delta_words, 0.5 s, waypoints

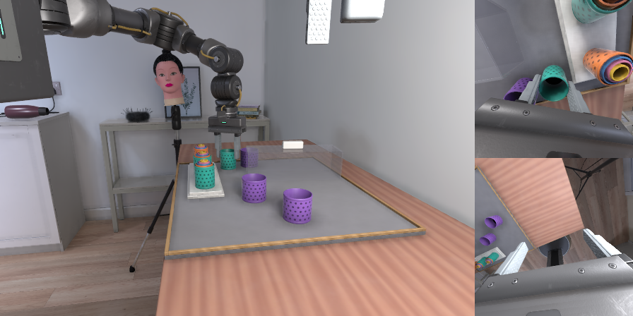R 71 -40 235, 0 100 0, -6 0 -100, 110. L -32 241 905, 1 100 0, -93 1 36, 50. Camera 1094, 0 27 96, 100 1 0

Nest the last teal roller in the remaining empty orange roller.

R right 0 L left 38 up 97 near 13 ccw 14 close 3
